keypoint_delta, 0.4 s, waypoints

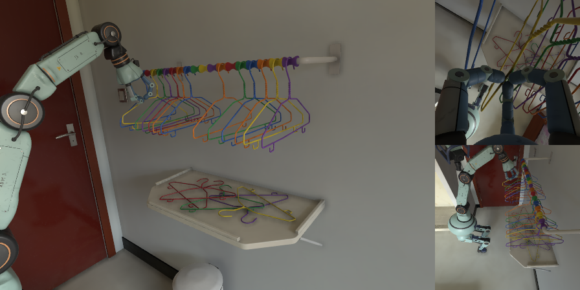R -284 91 1010, 28 90 34, 77 0 -63, 8, tips 0 -13 132, 9 6 131, -9 6 131. Base. Camera 490, -2 27 96, 100 7 0

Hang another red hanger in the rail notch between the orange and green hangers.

R501501498489499510512499491t500494501i508504502m493503502 B500500500
